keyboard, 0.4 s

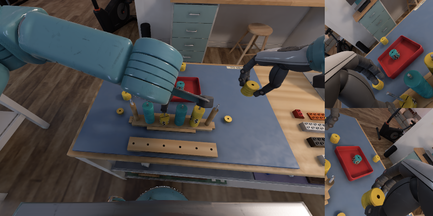R 248 272 256, 0 100 1, -39 0 92, 28, tips 15 25 124, 24 68 125, 6 68 125. L 8 315 240, -1 100 1, -8 0 -100, 47, tips 15 -16 124, 24 -78 126, 6 -78 125. Base. Head 0 56. Camera 473, 0 83 56, 100 0 0

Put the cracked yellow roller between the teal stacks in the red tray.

R> d15 f1 s5 q1 x15 L> f77 s1 x10 thumb 0 -9 0 index 0 7 0 middle 0 7 0
